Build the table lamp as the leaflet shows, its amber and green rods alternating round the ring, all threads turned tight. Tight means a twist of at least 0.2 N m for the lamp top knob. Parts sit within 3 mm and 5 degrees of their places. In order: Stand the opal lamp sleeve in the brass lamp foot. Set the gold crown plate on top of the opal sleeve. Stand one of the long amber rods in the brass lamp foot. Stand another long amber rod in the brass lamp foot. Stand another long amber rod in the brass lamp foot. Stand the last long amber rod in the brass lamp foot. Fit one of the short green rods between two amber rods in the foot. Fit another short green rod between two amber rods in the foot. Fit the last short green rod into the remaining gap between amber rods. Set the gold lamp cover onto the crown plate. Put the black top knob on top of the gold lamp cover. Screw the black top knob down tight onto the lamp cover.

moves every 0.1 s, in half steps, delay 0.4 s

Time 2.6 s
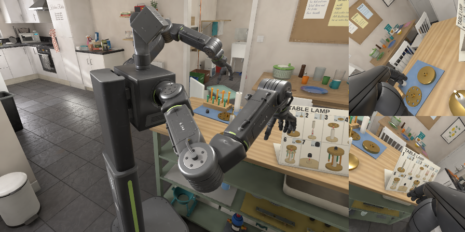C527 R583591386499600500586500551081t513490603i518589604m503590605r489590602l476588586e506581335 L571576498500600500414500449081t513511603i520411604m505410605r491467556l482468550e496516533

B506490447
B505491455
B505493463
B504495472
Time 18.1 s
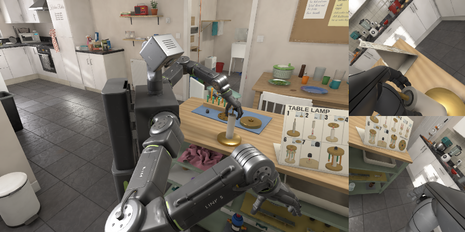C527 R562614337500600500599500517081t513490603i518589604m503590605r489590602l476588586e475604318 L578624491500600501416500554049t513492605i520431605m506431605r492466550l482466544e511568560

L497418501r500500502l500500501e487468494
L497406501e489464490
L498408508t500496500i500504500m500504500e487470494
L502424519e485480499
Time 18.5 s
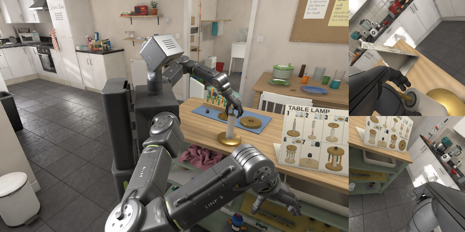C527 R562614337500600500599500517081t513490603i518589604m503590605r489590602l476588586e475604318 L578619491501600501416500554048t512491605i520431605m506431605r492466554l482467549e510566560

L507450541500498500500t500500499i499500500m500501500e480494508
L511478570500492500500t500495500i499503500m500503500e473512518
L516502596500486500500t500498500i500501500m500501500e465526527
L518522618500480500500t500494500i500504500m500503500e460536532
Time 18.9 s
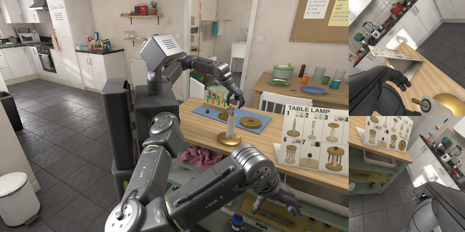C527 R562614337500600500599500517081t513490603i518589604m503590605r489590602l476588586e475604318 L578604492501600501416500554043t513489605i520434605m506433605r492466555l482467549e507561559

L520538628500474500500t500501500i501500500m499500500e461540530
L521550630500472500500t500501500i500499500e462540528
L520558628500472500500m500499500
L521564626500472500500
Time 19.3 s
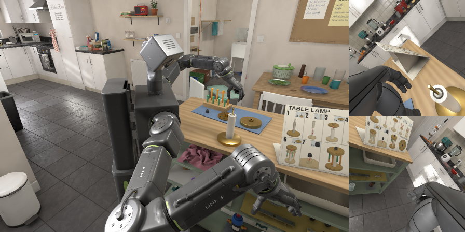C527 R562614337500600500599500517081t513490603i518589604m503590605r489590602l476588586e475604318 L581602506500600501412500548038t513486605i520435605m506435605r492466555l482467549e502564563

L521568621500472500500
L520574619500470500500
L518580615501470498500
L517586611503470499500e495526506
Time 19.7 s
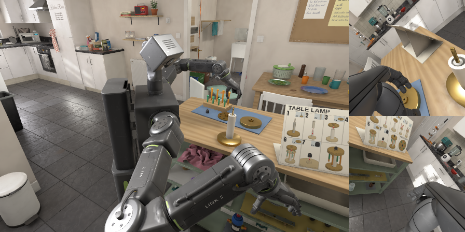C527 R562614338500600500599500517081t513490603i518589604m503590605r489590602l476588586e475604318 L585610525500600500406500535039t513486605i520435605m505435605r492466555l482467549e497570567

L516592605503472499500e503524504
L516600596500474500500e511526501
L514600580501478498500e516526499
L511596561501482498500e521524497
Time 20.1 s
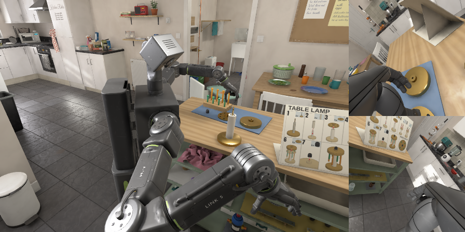C527 R562614338500600500599500517081t513490603i518589604m503590605r489590602l476588586e475604318 L589625547500600500401500517039t513487605i520435605m505435605r492466555l482467549e494577569

L506580538
L501560521
L499538506
hold
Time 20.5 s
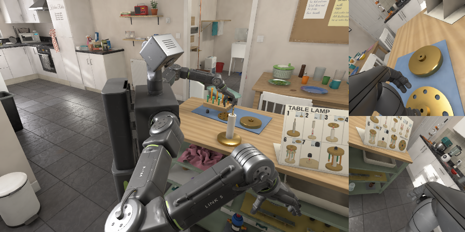C527 R562614338500600500599500517081t513490603i518589604m503590605r489590602l476588586e475604318 L592641562500600499400500503039t513487605i520435605m505435605r492466555l482467549e496581569

L498508499
hold
hold
hold
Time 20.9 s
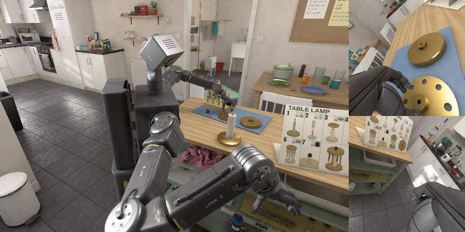C527 R562614338500600500599500517081t513490603i518589604m503590605r489590602l476588586e475604318 L592649564500600500400500501039t513487605i520435605m505435605r492466555l482467549e498584569

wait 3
L501498498
hold
hold
L498498499
hold
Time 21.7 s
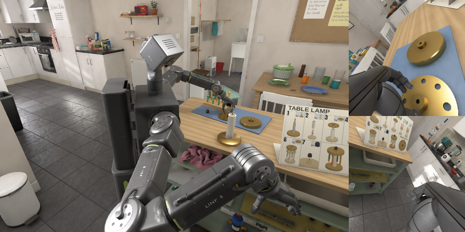C527 R562614338500600500599500517081t513490603i518589604m503590605r489590602l476588586e475604318 L592650564500600500400500501039t513487605i520435605m505435605r492466555l482467549e498584569

hold
L497506501
L497514501
L498528499e504518500
L498538499t500497500i500503500m500503500
L498538499t500495500i500505500m500505500
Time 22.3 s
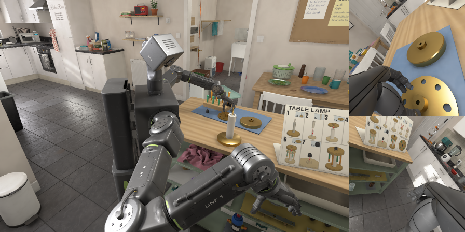C527 R562614338500600500599500517081t513490603i518589604m503590605r489590602l476588586e475604318 L592650564500600500400500501039t513487605i520435605m505435605r492466555l482467549e498584569

L498530499t500495500i500505500m500505500
Lt500495500i500505500m500505500
L497508501t500495500i500506500m500505500
Lt500501500i500506500m500505500
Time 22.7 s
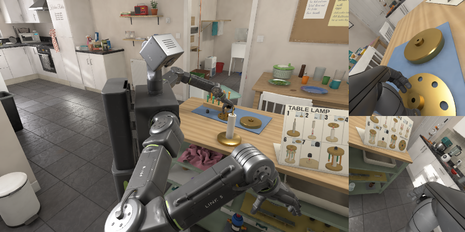C527 R562614338500600500599500517081t513490603i518589604m503590605r489590602l476588586e475604318 L592655564500600500400500501035t513485605i520437605m505437605r492466555l482467549e499587569

Li500506500m500505500
Lt500494499i500503499m500502499
Lt501480495i499506498m500506497r499500499l500499499
L496490500t503469490i498511496m499510495r500500497l501500498
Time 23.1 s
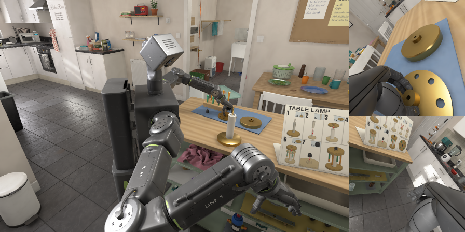C527 R562614338500600500599500517081t513490603i518589604m503590605r489590602l476588586e475604318 L592658564500600500400500501026t513481605i520443606m505443605r492466555l482467549e499588569

L498478499t503468488i498513495m499512495
L498454499i498515495m499514494l501500498
L499432497i498516495m500515494r500500498l501500498
L495408487500502500500r500500498
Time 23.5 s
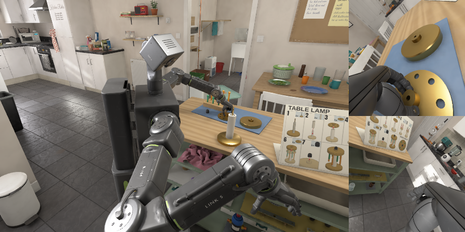C527 R562614338500600500599500517081t513490603i518589604m503590605r489590602l476588586e475604318 L592658564500600500400500501023t513480604i520444605m505444605r492466554l482467549e499588569

L493394472500506500500r499500498l500500498
L490388451500512500500
L487386431500518500500r500500498l500500498e487468500
L483390416500524500500e495464497
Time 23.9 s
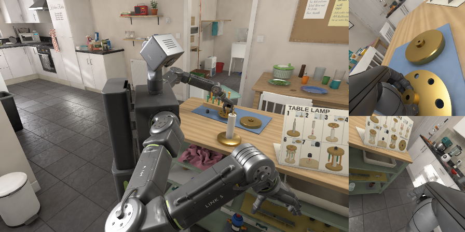C527 R562614338500600500599500517081t513490603i518589604m503590605r489590602l476588586e475604318 L592648564500600500400500501022t513478604i521445605m505444605r492466551l483467546e497585570

L480396408500526500500
L479404401499526502500
L477410396499526502500r500499499l500499499
L478414389499526502500
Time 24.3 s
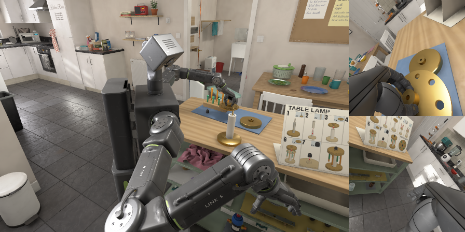C527 R562614338499600500599500517081t513490603i518589604m503590605r489590602l476588586e475604318 L590630554501600500401501510022t513478604i521445606m506444605r492466549l482467544e494580570

L477418387500528500500
L476424384500528500500e524460483
L475430381500526500500t504471488r499499499l500499500e528456478
L474436379499526502500e535454475
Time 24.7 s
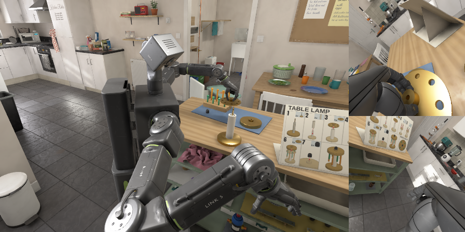C527 R562614338500600500599500517081t513490603i518589604m503590605r489590602l476588586e475604318 L587615537500600500403500525022t512478604i521445606m506444605r492466548l482466543e495575569

L474444374497526501500e538458472
L473456376497524501500e542460469
L474472383498522499500e540466468
L479494401500516500500e535476475
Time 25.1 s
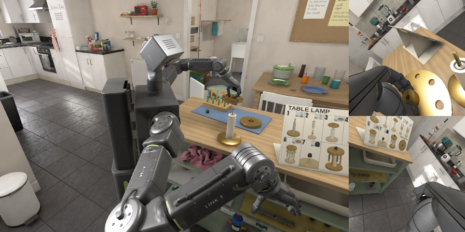C527 R562614338499600500599500517081t513490603i518589604m503590605r489590602l476588586e475604318 L584604520500600501407500538022t513478604i521445606m506444605r492465547l482466543e498570567

L483516425500510500500e530486479
L489528455e520498490
L493528479e511504496
L496518494e504506500
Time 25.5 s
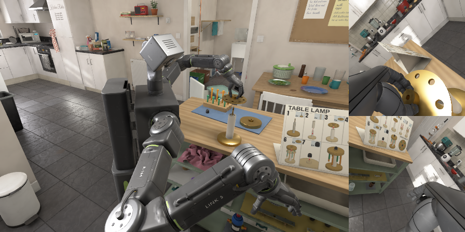C527 R562614337499600500599500517081t513490603i518589604m503590605r489590602l476588586e475604318 L580598497500600501414500551022t513478604i521445606m506444605r491465547l482465543e506562561

Le502504501
L497502501498502499500
hold
L497498501
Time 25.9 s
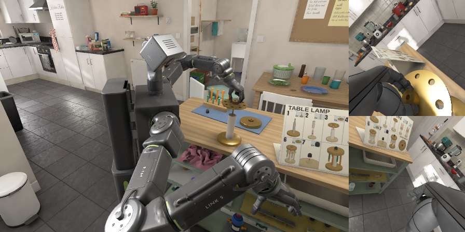C527 R562614337499600500599500517081t513490603i518589604m503590605r489590602l476588586e475604318 L579602492500600501415500552022t513478604i521445606m506444605r491465547l482465543e508562559

hold
hold
hold
L496498503
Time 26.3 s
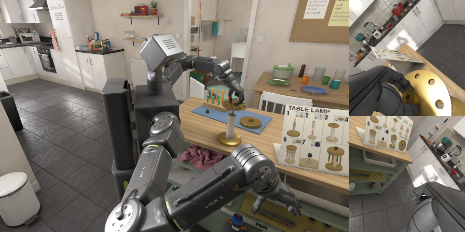C527 R562614337500600500599500517081t513490603i518589604m503590605r489590602l476588586e475604318 L579603491500600500415500553022t513478604i521445606m506444605r491465547l482465543e508563559

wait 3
L495498502498496499500
L493502501498492499500
L493508501498492499500
L496514500498494499500
L497518501
L497516501
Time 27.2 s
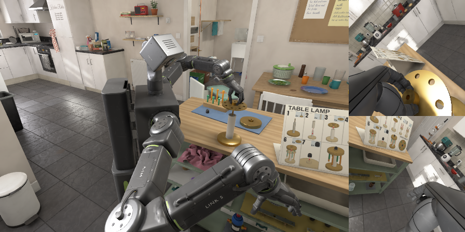C527 R562614337500600500599500517081t513490603i518589604m503590605r489590602l476588586e475604318 L578603492500600499415501552022t513478604i521445606m506444605r491465547l482465543e508563560

L497510501
L497504501
hold
hold
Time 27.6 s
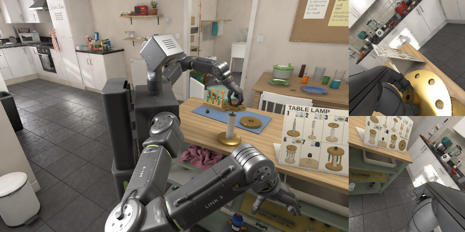C527 R562614337500600500599500517081t513490603i518589604m503590605r489590602l476588586e475604318 L578606492501600499413501549022t513478604i521445606m506444605r491465547l482465543e508564560

Lt505471489i497516494r500499500
hold
L497502501
L497508501
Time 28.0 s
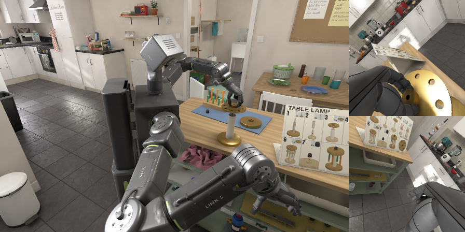C527 R562614337500600500599500517081t513490603i518589604m503590605r489590602l476588586e475604318 L578607492501600499413501549022t513478604i521445606m506444605r491465547l482465543e508564560

L497518501
L497528501
L497534501e504508500
L497538501e504508502
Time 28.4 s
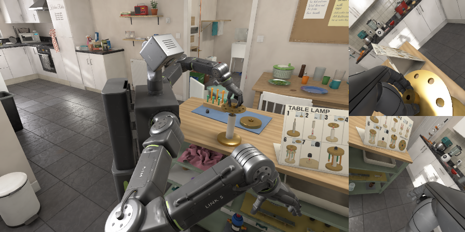C527 R562614338500600500599500517081t513490603i518589604m503590605r489590602l476588586e475604318 L578608492501600499413501549022t515479605i520445605m505445605r491464547l482465543e508565560

L497534501t501484496i498508498m500507498e504508502
L497528501t499500500i500501500m500501500e504508500
L497518501t500501500i500499500m500499500
Lt500501500i500498500m500498500
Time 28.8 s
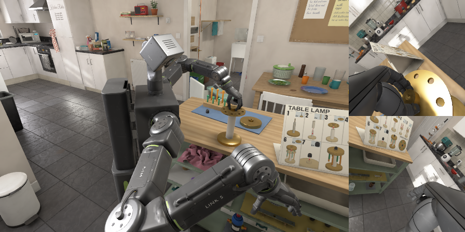C527 R562614338500600500599500517081t513490603i518589604m503590605r489590602l476588586e475604318 L578613492501600499413501549022t515479605i520445605m505445605r491464547l482465543e508566561

Lt500501500i500498500m500498500
Lt500502500i500497500m500497500
Lt499505499i500494499m500494499r500500501l500500501
Lt499504500i500495500m500495500r500503503l500502505
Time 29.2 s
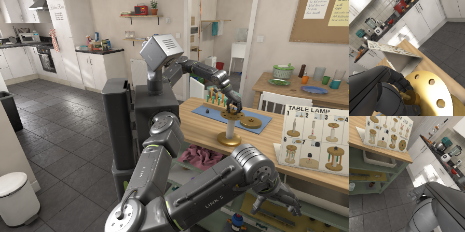C527 R562614337500600500599500517081t513490603i518589604m503590605r489590602l476588586e475604318 L578617492501600499413501549026t515482605i520443606m506443605r491464547l482465543e509567561

Lt499502500r500502505
L497496501t499500500i500499500r500501503l500501502
L497490501t499499500r500500502l500500501
L497478501r500500502l501500501
L497456501l501501502
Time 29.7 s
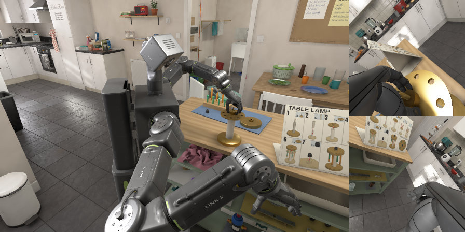C527 R562614337500600500599500517081t513490603i518589604m503590605r489590602l476588586e475604318 L578617492501600499413501549036t514486605i520437605m506437605r492466549l482466546e509567561

L497436501t500496500i500503500m500503500r500500503l501500502
L498428504t500496499i500501500m500502499
L498430508t501487497i499506499m500507498r500500501l500499500
L503440530500496500500t500497500i500503500m500503500r500500501l500500501
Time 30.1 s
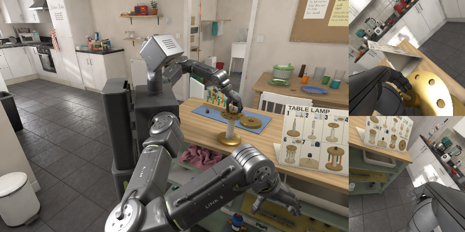C527 R562614337500600500599500517081t513490603i518589604m503590605r489590602l476588586e475604318 L578615492501600499413501549036t513485605i520437605m506437606r492466553l482467548e508567561

L509450555500492500500t500491498i499505499m500504499r500500499l500500499e475494510
L516462586500486500500t499503501i500500501m500500501r500500501l500500501e465502517
L520472610500478500500t500495499i500502499m500503499r500500499l501500500e461510521
L524482625500470500500t499505501i500499501m500499501r500500501l500500501e463516522
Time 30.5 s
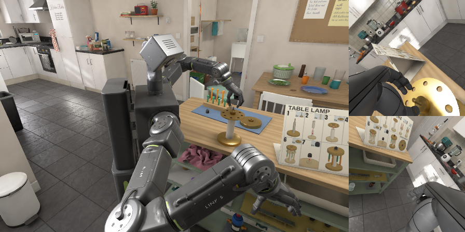C527 R562614337500600500599500517081t513490603i518589604m503590605r489590602l476588586e475604318 L578605492501600499413501549028t513480604i520439605m506440605r492466555l482467549e507564560

L525490632500464500500e466518519
L526498635502462501500e472518517
L526502635502460501500e476516513
L527506633502460501500
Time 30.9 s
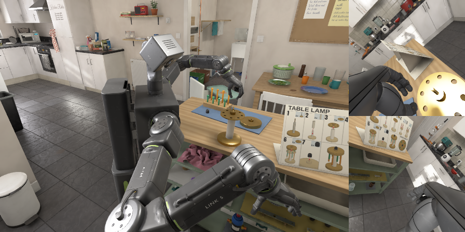C527 R562614337500600500599500517081t513490603i518589604m503590605r489590602l476588586e475604318 L581597507501600498409501541019t513475603i520443605m506444604r492466555l482467550e501565564

L527510633503460499500
L527512633503460499500
L526516635503460499500
L526518635502460501500e504506500
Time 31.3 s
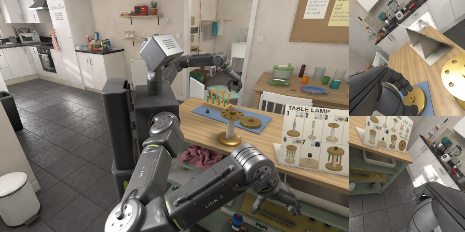C527 R562614338500600500599500517081t513490603i518589604m503590605r489590602l476588586e475604318 L586597529500600498402501520025t512479604i520442606m506442605r492466556l482467550e496568566

L525520632503460499500e510502498
L526524630503460499500
L526528630504460500500
L526534630504460502500
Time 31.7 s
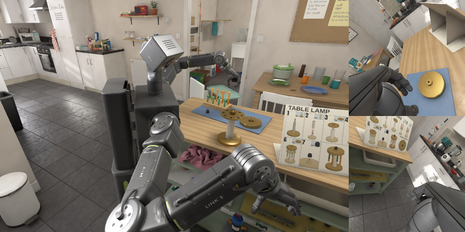C527 R562614338500600500599500517081t513490603i518589604m503590605r489590602l476588586e475604318 L591599551500600498400500498025t512479604i520442606m506442605r492466556l482467550e496570567

L525538628502462501500
L525546623503464499500
L524552616503468499500
L520558596503476499500e553522477
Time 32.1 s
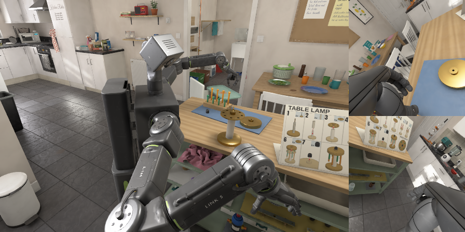C527 R562614338500600500599500517081t513490603i518589604m503590605r489590602l476588586e475604318 L596603574500600499403500475025t512480604i520442606m506442605r492466556l482467550e500571566

L513560573503484499500
L508550544
L503538521
L501522507503498499500
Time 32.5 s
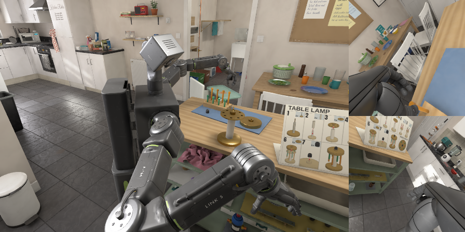C527 R562614338500600500599500517081t513490603i518589604m503590605r489590602l476588586e475604318 L600611594499600498410499456025t512480604i520442606m506442605r492466556l482467550e509575563

hold
hold
hold
hold
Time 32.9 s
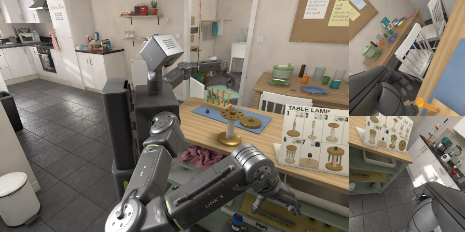C527 R562614338500600500599500517081t513490603i518589604m503590605r489590602l476588586e475604318 L602619601500600499412499452025t512480604i520442606m506442605r492466556l482467550e512577562

hold
hold
hold
L499500497
hold
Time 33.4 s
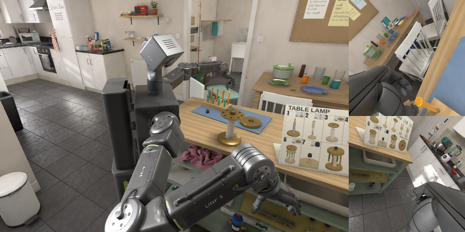C527 R562614338500600500599500517081t513490603i518589604m503590605r489590602l476588586e475604318 L602620602500600500413500451025t512480604i520442606m506442605r492466556l482467550e512578562

hold
L498498499
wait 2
L497504501
L497514501
L500528500
L500538500t500498501i500504500m500503500
L500536500t500495501i500506500m500505500
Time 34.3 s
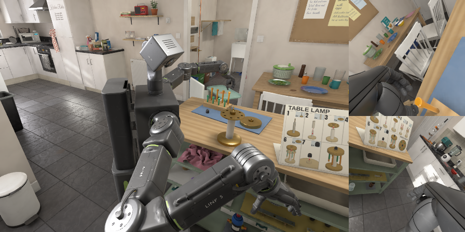C527 R562614338500600500599500517081t513490603i518589604m503590605r489590602l476588586e475604318 L602620601500600500413500451025t512480604i520442606m506442605r492466556l482467550e513578562

L498528499t500495500i500506500m500505500
L498516499t500493500i500507500m500505500
Lt500494500i500507500m500505500
L498502499t500499500i500502500m500505500
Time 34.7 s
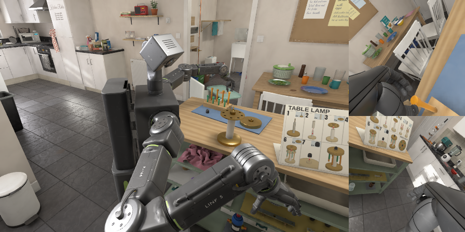C527 R562614338500600500599500517081t513490603i518589604m503590605r489590602l476588586e475604318 L602626602500600500413500451021t512478605i520445606m506444605r492466556l482467550e513580562

Lt501496498i500504498m500501499
Lt501490497i499505498m499502498r500500498l500500499
L497500501t502487496i499506498m499503498l501500498
L497490501r500500497
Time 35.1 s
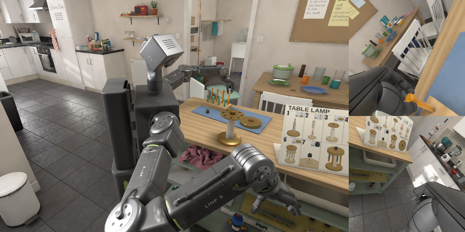C527 R562614338500600500599500517081t513490603i518589604m503590605r489590602l476588586e475604318 L602628601500600500413500451013t512475606i520450607m506449606r492466556l482467550e513581562

L497476501l501500498
L498452499r500500498l501500498
L497432496t501490497r500500498
L494416484500502500500r500500498l500500498e494462495
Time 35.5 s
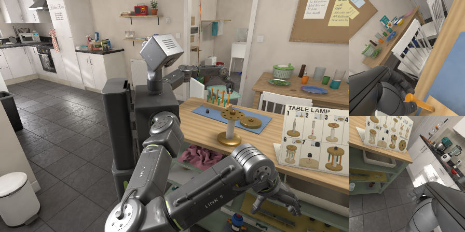C527 R562614338500600500599500517081t513490603i518589604m503590605r489590602l476588586e475604318 L602628602500600500413500451012t512474605i520450606m505449605r492466554l482467549e513581562

L492410465500506500500e483456498
L486410438500516500500r500500498l500500498
L482412413500524500500
L476418393500532500500
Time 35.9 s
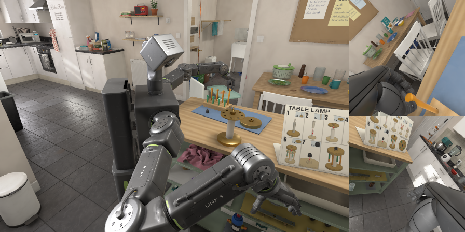C527 R562614338500600500599500517081t513490603i518589604m503590605r489590602l476588586e475604318 L602619601500600500412500452011t512473604i520450606m505449605r492466551l483467547e513577562

L475426381500538500500i499507497r500499498l500499499
L473434376500542500500e464476509
L474438374497542501500e471478504
L474442370497542501500e479478501
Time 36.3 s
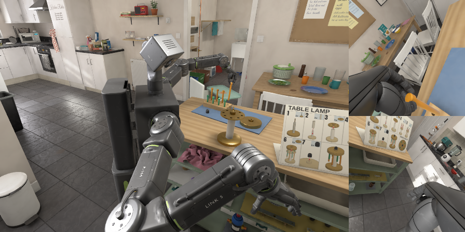C527 R562614338500600500599500517081t513490603i518589604m503590605r489590602l476588586e475604318 L600604588500600500407500462011t512473604i520450606m505449605r492467550l482467545e506571563

L473446367497542501500i498506498r500499499l500499499e487482498
L473452367499542502500e493484497
L472456366499544502500e501482494
L472458364497544501500e507480490
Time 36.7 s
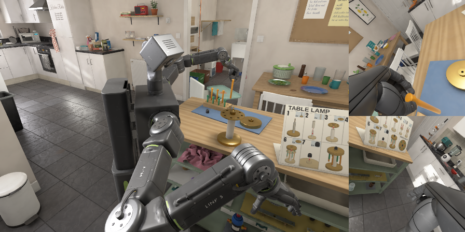C527 R562614338500600500599500517081t513490603i518589604m503590605r489590602l476588586e475604318 L597594570501600501402501482011t512473604i521451605m505449605r492466548l482466544e501568565

L472462364497544501500e511478487
L472466364497542501500e517478484
L473470363497542501500e520476481
L473478363497540501500
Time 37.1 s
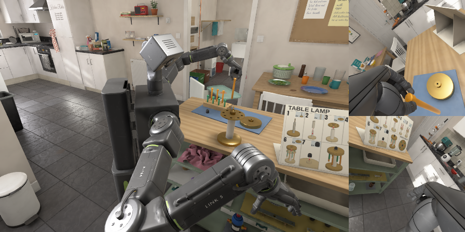C527 R562614338500600500599500517081t513490603i518589604m503590605r489590602l476588586e475604318 L592585545500600501400500510011t512473604i520450605m505449605r492465547l482465543e499564564

L473486367499536502500
L475500381499528502500
L480514404497518501500
L484524437
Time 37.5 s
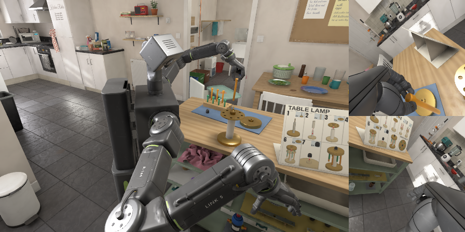C527 R562614338500600500599500517081t513490603i518589604m503590605r489590602l476588586e475604318 L588580522500600501406500533011t512473604i520450605m505449605r492465547l482465543e502560561

L490526466
L494518488498502499500
hold
hold
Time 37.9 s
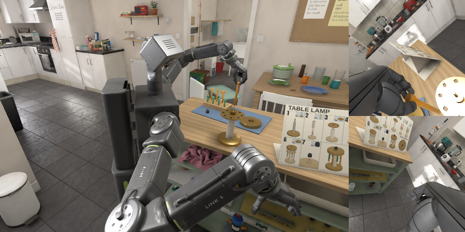C527 R562614337500600500599500517081t513490603i518589604m503590605r489590602l476588586e475604318 L584582504500600501410500544011t512473604i520450605m505449605r492465547l482465543e506558558

Li499507498m501505498r499499499
hold
hold
L497500501
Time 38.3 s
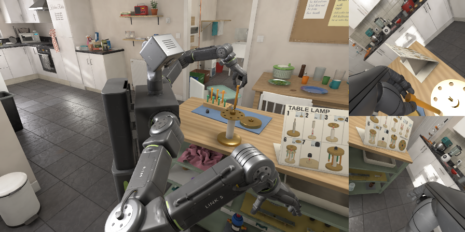C527 R562614338500600500599500517081t513490603i518589604m503590605r489590602l476588586e475604318 L584584503500600500411500545011t512473604i520450605m505449605r492465547l482465543e507559558

hold
hold
L496500503
hold
